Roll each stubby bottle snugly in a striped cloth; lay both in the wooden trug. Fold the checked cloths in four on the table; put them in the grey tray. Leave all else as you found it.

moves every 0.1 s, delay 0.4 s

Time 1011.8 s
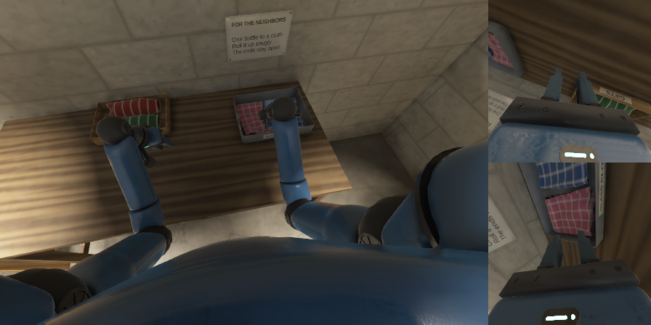C562 R527656384488579560516562423032e550652283 L432655348516589542405526481030e442651263

R509503470500500500515 L501506481501499503510
R510503469 L501506480501500503500
R510504470499500500509 L500506480501500504510
R510504471 L500507481501499504500
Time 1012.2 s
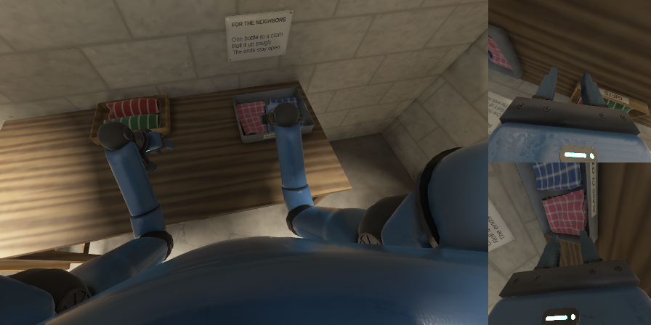C562 R529657379488579561516562423046e552653277 L433657344514589542405524481050e443652258

R509504471500500500507 L501507481501499503507
R508503473 L501506482501500503500
R507502477500500500503 L500505485501500503503
R505502484 L501503490
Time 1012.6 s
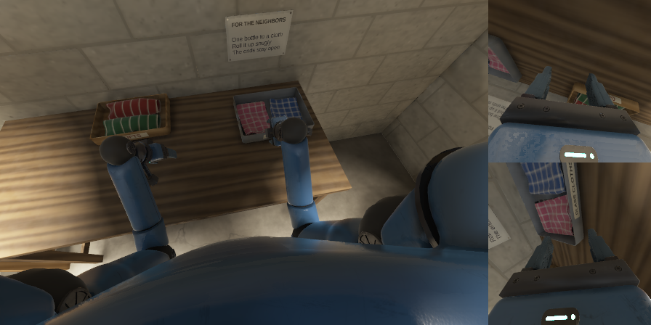C562 R534658365488579560516562423070e555656265 L433659336509589544404519481070e446655249

R503502491 L500502494
R502501496
hold
R500500500
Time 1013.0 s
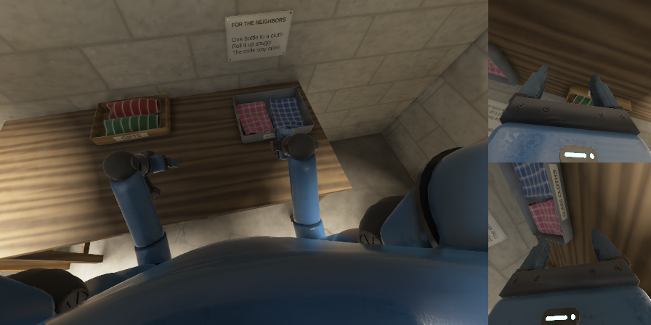C562 R537660354488579560516562423080e557657252 L433662328504589546403515480080e449656239

hold
hold
hold
L501500500
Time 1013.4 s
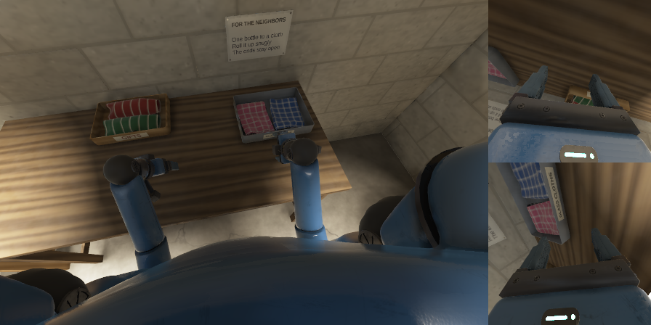C562 R538660351488579560516562423080e558656249 L433663327504589546403515480080e450656237

hold
L501500500
hold
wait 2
R500498500 L500498500
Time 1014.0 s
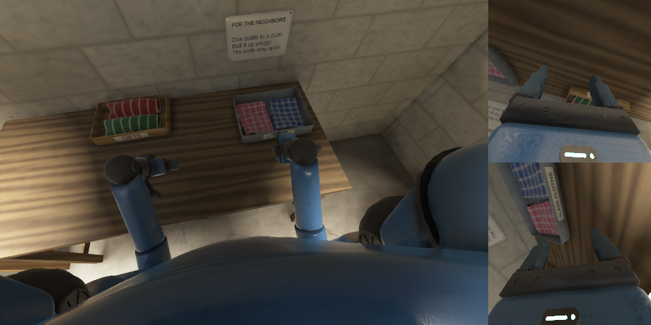C562 R538660351488579560516562423080e558656249 L433663327504589546403515480080e450656237

R500493500e500493500 L500493500e500493500
R500486500e500485499 L500486500e500485499
R500480500e500480500 L500479500500500501500e500480500
R500475499e500480503 L500475500e499479503
R500475500e499480503 L500475500e499480503
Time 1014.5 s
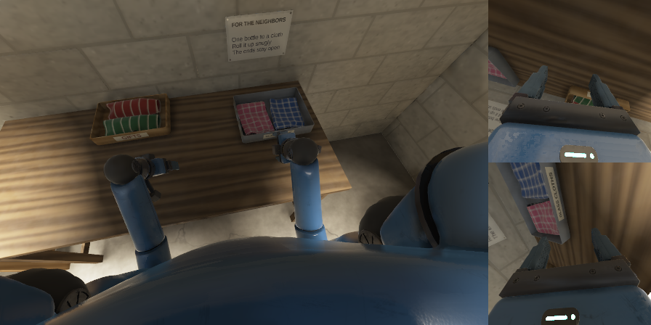C562 R538660351488579560516561423080e558657249 L434662327504589546403515480080e450657237

R500479500e500480501 L500479500e500480501
R500479500e500480500 L500480500e500480500
R500479500e500480500 L500480500e500480500
R500479500e500480500 L500479499e500480500
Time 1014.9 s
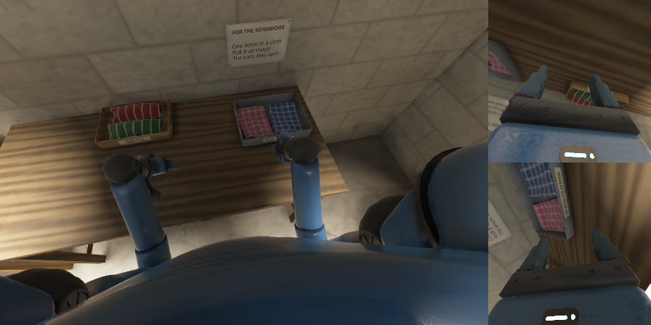C562 R538659351488579560516562423080e558658250 L434661327503589546403514480080e450658238

R500480500e500480500 L500480499e500480499
R500480500e500480500 L500480500e500480499
R500481500e500480499 L500481500e500480499
R500484500e501480497 L500484500e501480497
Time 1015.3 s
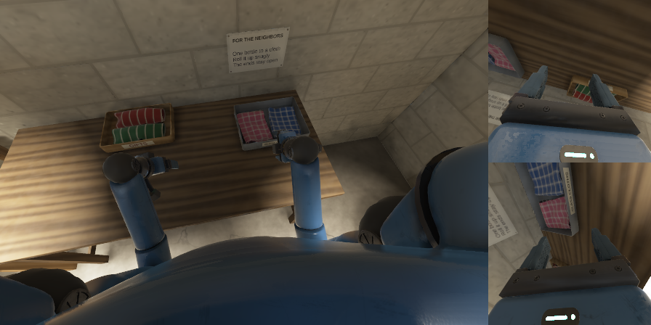C562 R538658351488579560516562423080e558658250 L434661327503589545403514480080e450657238

R500490500e501483495 L500490500e501484495
hold
hold
hold
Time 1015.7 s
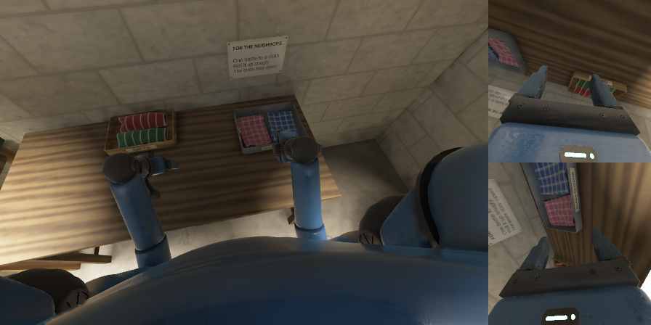C562 R538659351488579560516562423080e558658250 L434661327503589546403514480080e450658238

hold
hold
hold
hold
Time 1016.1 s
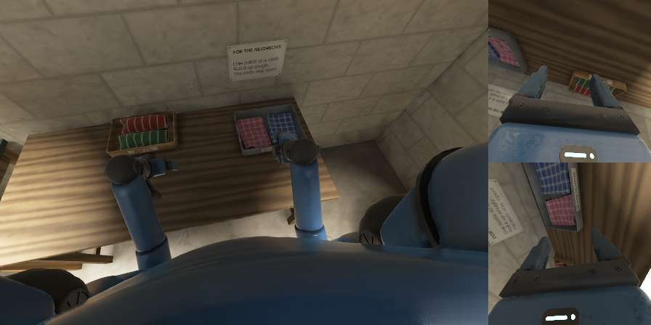C562 R538660351488579560516562423080e558656249 L434663327503589545403514480080e450656237

hold
hold
hold
hold
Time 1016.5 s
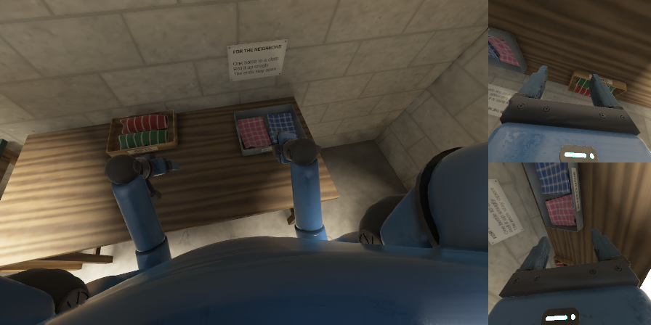C562 R538660351488579560516562423080e558656249 L434663327503589545403514480080e450656237

hold
hold
hold
hold
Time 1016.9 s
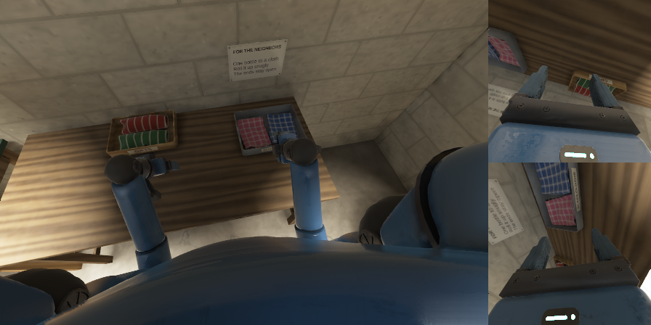C562 R538660351488579560516562423080e558656249 L434663327503589546403514480080e450656237

done
